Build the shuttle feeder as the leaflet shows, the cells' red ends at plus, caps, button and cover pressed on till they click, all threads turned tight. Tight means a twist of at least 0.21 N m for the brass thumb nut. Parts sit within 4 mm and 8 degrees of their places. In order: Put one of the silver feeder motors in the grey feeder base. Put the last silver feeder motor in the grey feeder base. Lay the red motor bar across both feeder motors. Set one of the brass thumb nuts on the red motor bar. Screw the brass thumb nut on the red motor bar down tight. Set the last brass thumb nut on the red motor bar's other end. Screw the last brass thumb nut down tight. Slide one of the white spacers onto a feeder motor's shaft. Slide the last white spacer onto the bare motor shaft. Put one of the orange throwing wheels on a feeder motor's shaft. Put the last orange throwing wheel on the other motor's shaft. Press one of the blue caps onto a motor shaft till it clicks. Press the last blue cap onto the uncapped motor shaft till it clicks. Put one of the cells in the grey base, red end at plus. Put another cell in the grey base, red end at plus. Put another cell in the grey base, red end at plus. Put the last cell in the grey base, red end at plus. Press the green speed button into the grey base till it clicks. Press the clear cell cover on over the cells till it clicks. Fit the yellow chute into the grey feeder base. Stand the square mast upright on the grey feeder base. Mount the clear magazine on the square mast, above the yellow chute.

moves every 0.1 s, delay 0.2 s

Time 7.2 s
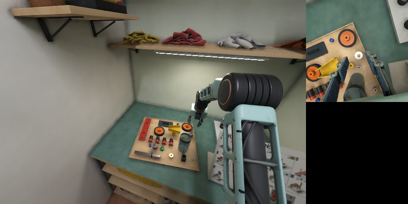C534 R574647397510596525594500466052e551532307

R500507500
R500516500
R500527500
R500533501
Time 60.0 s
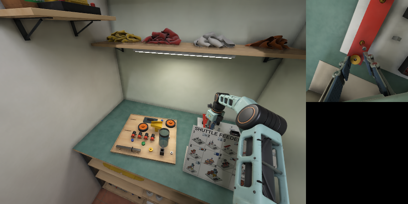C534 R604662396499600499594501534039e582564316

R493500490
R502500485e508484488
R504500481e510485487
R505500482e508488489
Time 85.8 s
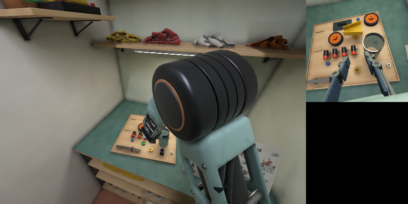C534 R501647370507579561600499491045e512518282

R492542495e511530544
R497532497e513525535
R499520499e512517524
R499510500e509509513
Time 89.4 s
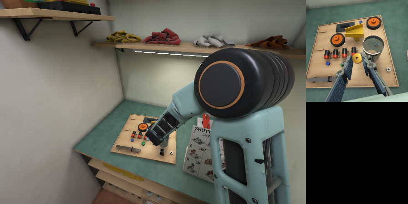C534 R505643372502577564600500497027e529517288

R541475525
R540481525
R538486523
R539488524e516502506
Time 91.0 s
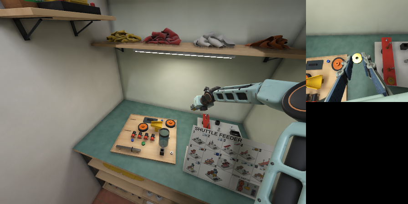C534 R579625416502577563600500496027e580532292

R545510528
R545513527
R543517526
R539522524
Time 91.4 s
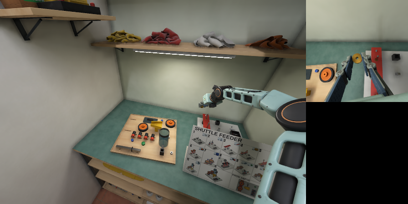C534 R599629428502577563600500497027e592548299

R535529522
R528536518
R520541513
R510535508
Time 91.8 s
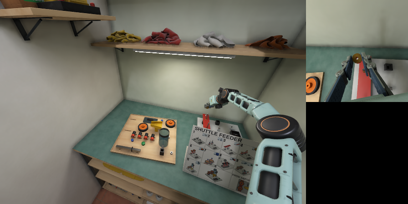C534 R616640438502577563600500497027e596569308

R503524504
R500513501
R499505500
hold
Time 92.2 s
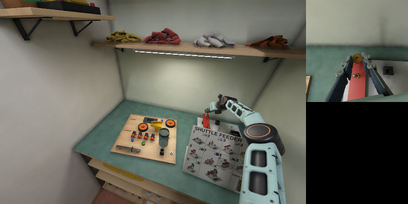C534 R620654441503577564600500496027e595583313

hold
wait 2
R500506500
R500512500
R499514500
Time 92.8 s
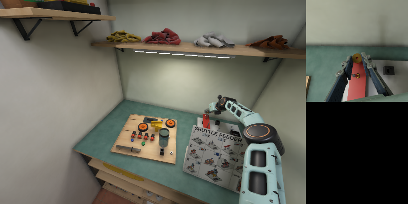C534 R620655441503577564600499496027e595583313

R499510500
R499507500
R500510499
hold
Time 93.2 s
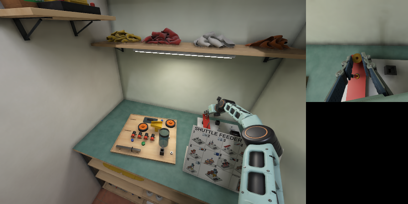C534 R620659441503576564600500496027e594586313

hold
R500505500
R500501500e502502499
R500496499
R500493499
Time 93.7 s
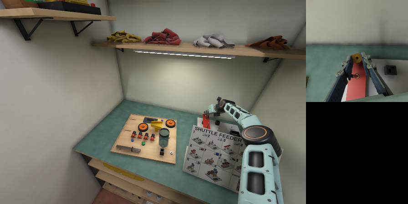C534 R620659441503576565600500496027e594586314

R500493500
R500497500500500501500
hold
R500500500
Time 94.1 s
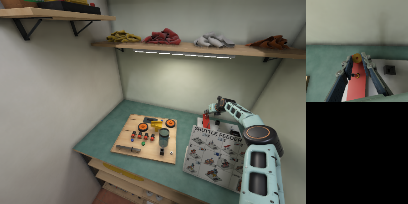C534 R620657441503577564600499496027e595585313

hold
R500504501
R500507502
R500508502
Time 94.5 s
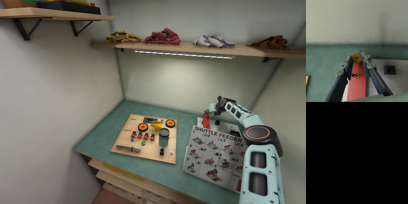C534 R619657441502577564600500496027e595586313

R500506501
R500508499
R500510499
hold
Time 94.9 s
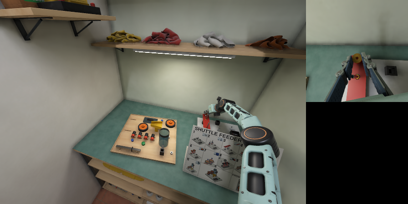C534 R620659442502576564600500496027e594588314

hold
R500505500
R500501500
R500496499
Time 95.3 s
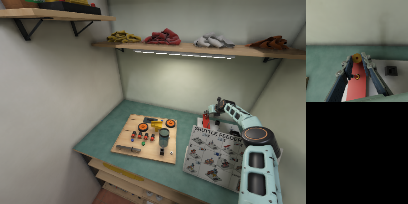C534 R620659442502576565600500496027e595588314

R500493499
R500493500
hold
hold
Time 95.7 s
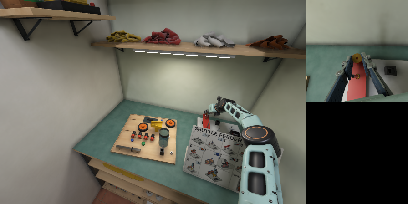C534 R619657441502577564600500496027e594586313

hold
R500503498
R499507497
R500508497
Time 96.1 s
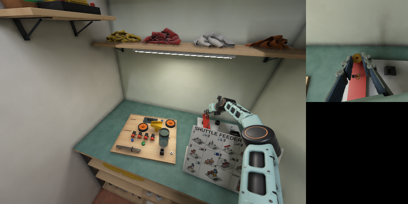C534 R619657441502577564600500496027e594586313

R500507499
R501508499
R501509499
hold
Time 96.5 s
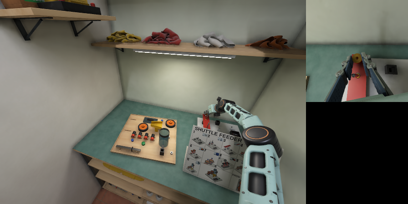C534 R619659441502577564600500496027e595586313

R500502500
hold
hold
R499502500500503500500
R499502500500507500500
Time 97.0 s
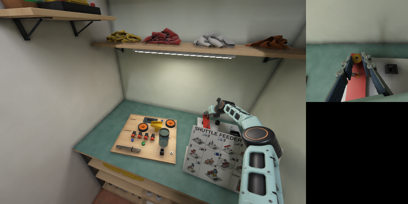C534 R619661440503577564600500496027e595587313

R498502500499511500500
R498502500499513500500
R498502500499515500500
R498502500500515500500
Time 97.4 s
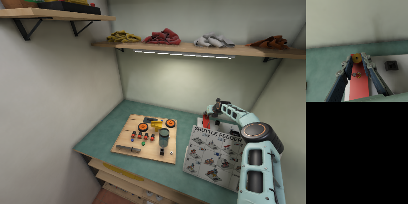C534 R619661441511577563599500483027e593583314

R498502500500511500500
R499502500499507500511
R499501500499504500500
hold
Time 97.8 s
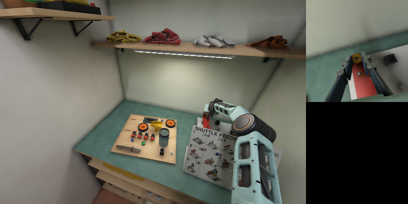C534 R619661440523576561593500465027e585576318

hold
hold
R500501501500497500500
R500501500500495500500
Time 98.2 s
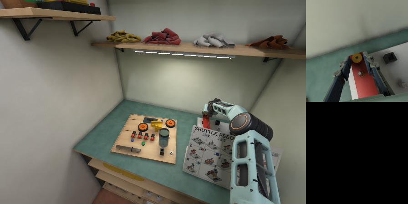C534 R618661440525577559593499462038e583576319

R501500500500495501500
R501499500500496501500
R501499500500498500500
R500500499
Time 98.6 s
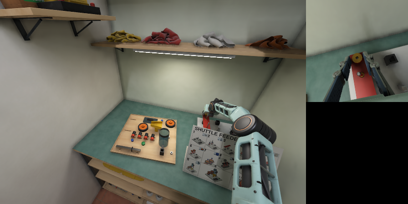C534 R618661440521577561595500468038e586577318

R497500493
R497500487
R501499489
R506500495
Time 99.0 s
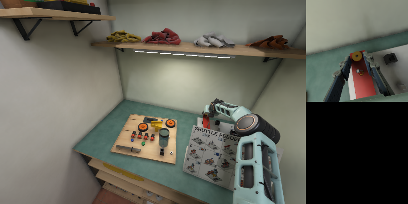C534 R618661438520577561595500469038e587575316

R507501506
R506500514
R506501517
R506501517
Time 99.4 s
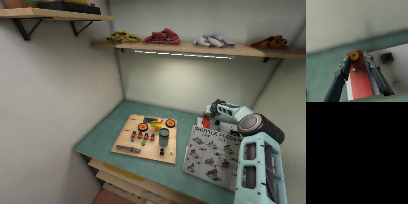C534 R619661438520577561595500469038e588574316

R498501512
R490501507
R487500498e501489497
R491499488e507477491
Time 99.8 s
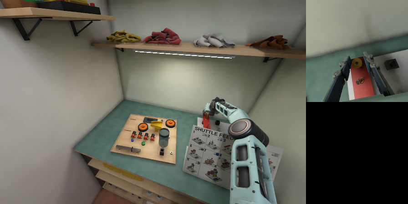C534 R620661444520577561595500469038e585583319

R491499483
R493500483
R501500487
R511500493
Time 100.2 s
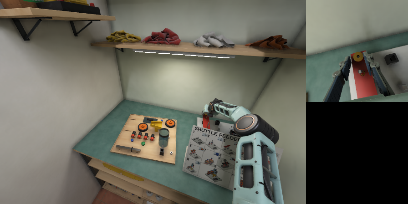C534 R616661439521576561595499469038e586576317

R513501503
R509501512
R506500518
R506501518
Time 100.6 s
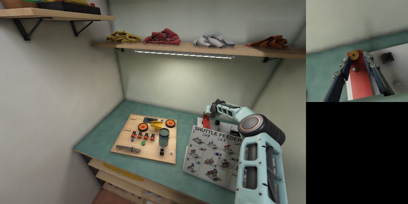C534 R619661437520577561595500469038e589574315

R498501512
R490501506
R488500498
R490499489
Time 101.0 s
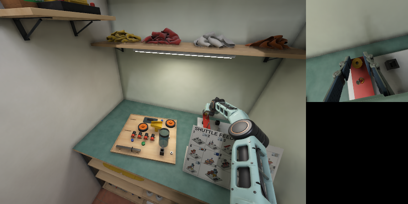C534 R620661444520577561595500469038e586584319

R491499483
R493499482
R501499487
R511500493
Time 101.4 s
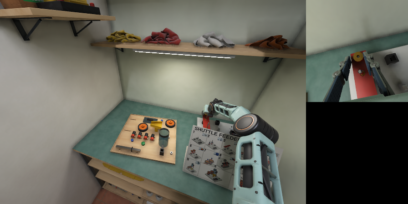C534 R616661439521576561595499469038e586576317

R513501504
R509501513
R506501517
R506501517
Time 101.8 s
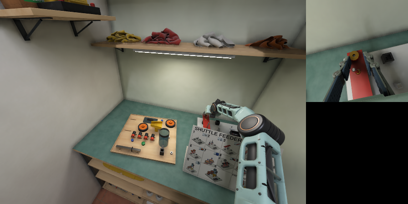C534 R619661438520577561595500469038e589574315

R498501512
R490500507
R487500497
R491499488
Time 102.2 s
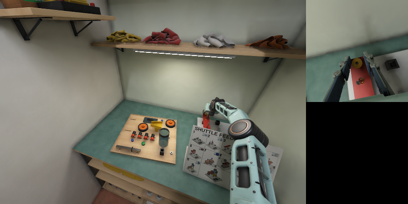C534 R620662444520577561595500469038e585584319

R491499483e508474489
R493500483
R501500487
R512500493
